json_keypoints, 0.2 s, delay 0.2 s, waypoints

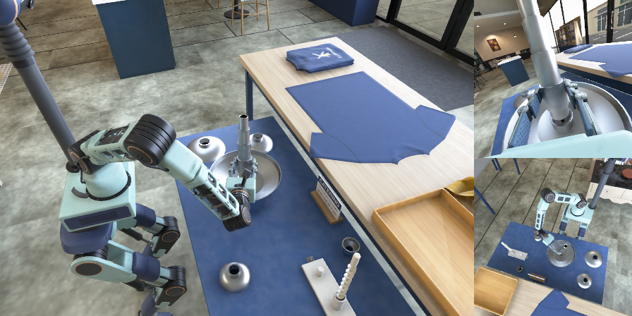R 504 -23 196, 33 93 -17, 94 -34 0, 54. Base. Camera 305 -819 991, 16 71 -68, 97 -25 -4
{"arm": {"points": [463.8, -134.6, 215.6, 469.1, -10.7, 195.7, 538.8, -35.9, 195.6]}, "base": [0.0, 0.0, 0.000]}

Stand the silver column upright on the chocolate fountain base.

{"arm": {"points": [463.3, -134.7, 199.8, 474.5, -12.6, 180.9, 533.1, -34.0, 180.8]}, "base": [0.0, -0.2, 0.000]}
